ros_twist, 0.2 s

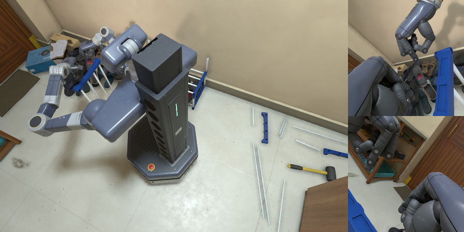R 670 -27 607, 18 41 -89, 54 72 44, 0, tips 21 44 80, 18 48 125, 6 44 74, -10 40 67, -22 38 60. L 615 67 628, 23 -18 -95, -73 61 -30, 0, tips 21 -44 81, 18 -47 124, 7 -43 74, -10 -40 66, -23 -39 60. Base. Camera -466 295 1586, 35 -33 -88, -75 -66 -5

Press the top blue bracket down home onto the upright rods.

right_twist: {linear: {x: -0.067, y: -0.084, z: 0.023}, angular: {x: -0.02, y: -0.03, z: 0.70}}
right_gripper: {position: 0.000}
right_thumb: {thumb_x: 0.000, thumb_y: 0.000, thumb_z: 0.000}
right_index: {index_x: 0.000, index_y: 0.000, index_z: 0.000}
right_middle: {middle_x: 0.000, middle_y: 0.000, middle_z: 0.000}
right_ring: {ring_x: 0.000, ring_y: 0.000, ring_z: 0.000}
right_little: {little_x: 0.000, little_y: 0.000, little_z: 0.000}
left_twist: {linear: {x: -0.011, y: -0.075, z: -0.004}, angular: {x: -0.16, y: 0.06, z: -0.67}}
left_gripper: {position: 0.000}
left_thumb: {thumb_x: 0.000, thumb_y: 0.000, thumb_z: 0.000}
left_index: {index_x: 0.000, index_y: 0.000, index_z: 0.000}
left_middle: {middle_x: 0.000, middle_y: 0.000, middle_z: 0.000}
left_ring: {ring_x: 0.000, ring_y: 0.000, ring_z: 0.000}
left_little: {little_x: 0.000, little_y: 0.000, little_z: 0.000}
cmd_vel: {linear: {x: 0.000, y: 0.000}, angular: {z: 0.00}}
